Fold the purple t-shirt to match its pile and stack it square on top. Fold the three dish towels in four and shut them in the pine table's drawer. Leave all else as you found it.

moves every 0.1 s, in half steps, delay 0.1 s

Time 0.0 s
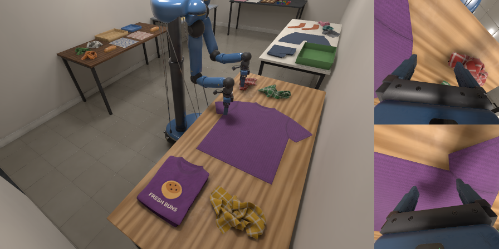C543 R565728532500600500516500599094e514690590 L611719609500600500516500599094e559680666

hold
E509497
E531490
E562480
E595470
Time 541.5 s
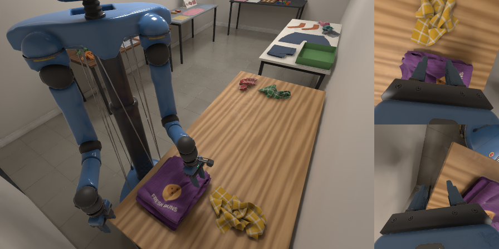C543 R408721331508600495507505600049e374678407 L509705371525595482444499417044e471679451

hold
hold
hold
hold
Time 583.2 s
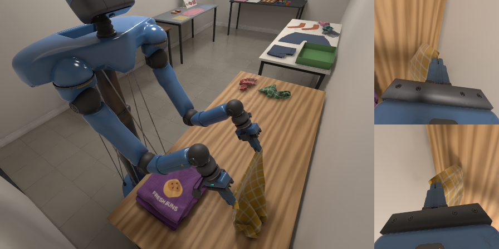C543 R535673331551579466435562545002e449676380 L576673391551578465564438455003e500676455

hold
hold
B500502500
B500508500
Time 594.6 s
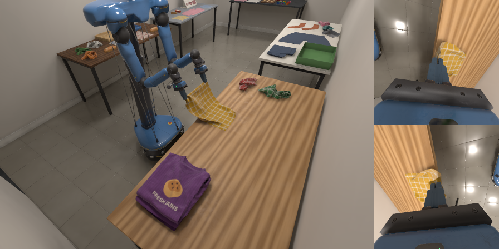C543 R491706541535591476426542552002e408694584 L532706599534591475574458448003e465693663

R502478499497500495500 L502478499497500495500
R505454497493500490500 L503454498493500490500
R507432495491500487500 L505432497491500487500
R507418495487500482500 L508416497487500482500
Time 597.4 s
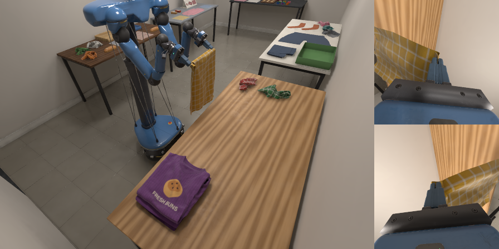C543 R501636534571550450459587528002e433681574 L542636592571550450541414471003e481681643

hold
hold
hold
hold
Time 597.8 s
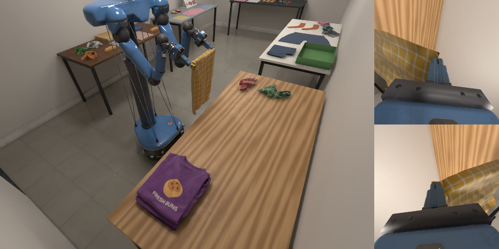C543 R501636534571550450459587528002e433681574 L542636592571550450541414471003e481681643

hold
hold
hold
hold
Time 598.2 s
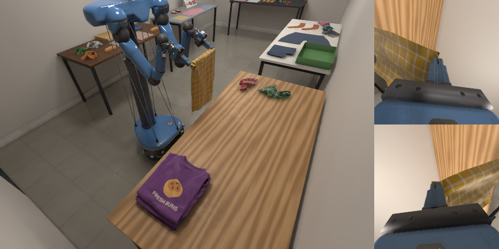C543 R501636534571550450459587528002e433681574 L542636592571550450541414471003e481681643

hold
hold
hold
R498522501503500505500 L498522501502500503500
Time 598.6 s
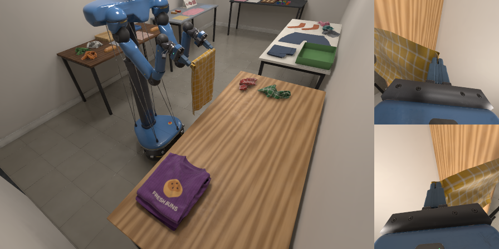C543 R501636534571550450459587528002e433681574 L542636592571550450541414471003e481681643

R498546504507500510500 L499546503506500508500
R495568503509500513500 L498568504509500513500
R495584503511500516500 L495584503511500516500
R495592503513500518500 L495592503513500518500
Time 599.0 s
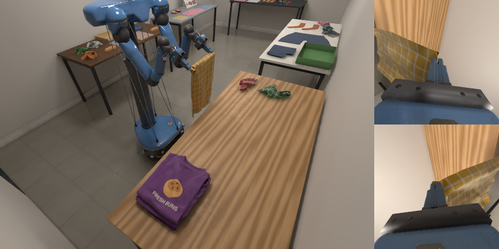C543 R500648535567558453452581533002e427686577 L541648593567558453548419467003e477685649

R495590503513500518500 L497592502513500518500
R497590502513500518500 L497590502513500518500
R497590502514500520500 L497590502513500518500
R497590502514500520500 L498590504514500520500
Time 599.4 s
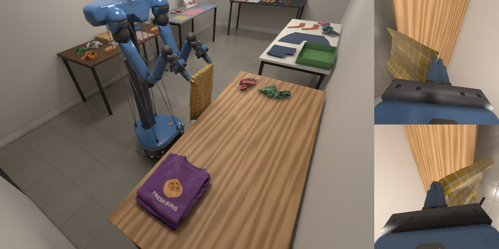C543 R500666536559570459443572540002e421689579 L541666593559570459557428460003e473688653

R497590502515500521500 L497590502515500521500
R498590501516500520500 L500590500515500521500
R502590499516500520500 L503588498515500521500
R505588497516500523500 L505588497516500523500
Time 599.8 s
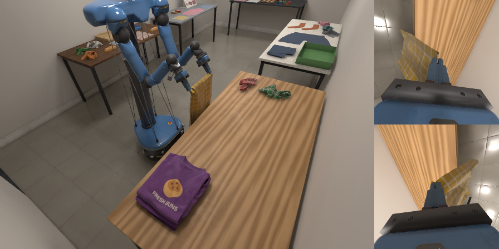C543 R499686536547582468433557547002e417691580 L540687593547582467567443453003e471690657

R507588495516500523500 L507588495516500523500
R508588494515500521500 L508588494515500521500
R508582494514500520500 L508584494514500520500
R507564495511500516500 L507566495511500516500
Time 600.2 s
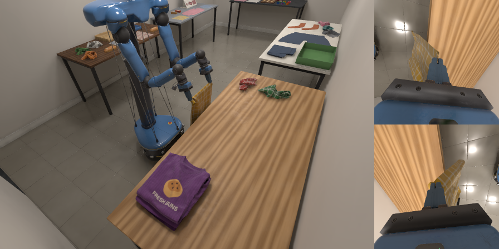C543 R501709535529593479424536554002e420689577 L542709592530593479576464447003e474689655

R505544497508500512500 L505542497508500512500
R502520499 L502518499
R498504501501500502500 L498504501501500502500
hold
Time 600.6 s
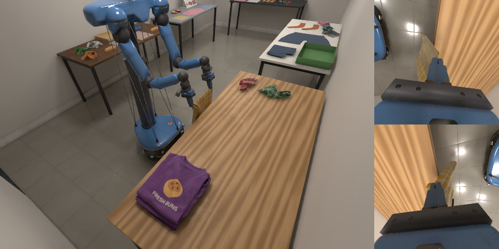C543 R502718534523596484422528556002e421688576 L543718591523596484579472445003e476688654

hold
hold
hold
B501500500
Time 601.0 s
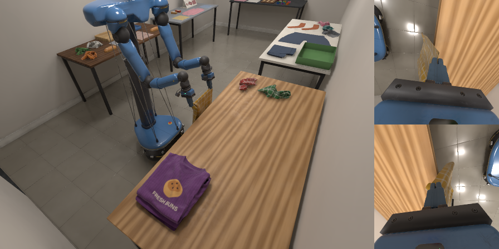C543 R502717534522596484422527556002e421688576 L543717592523596484579472445003e476688654

B503500500
B506500500
B509500500
B511500500
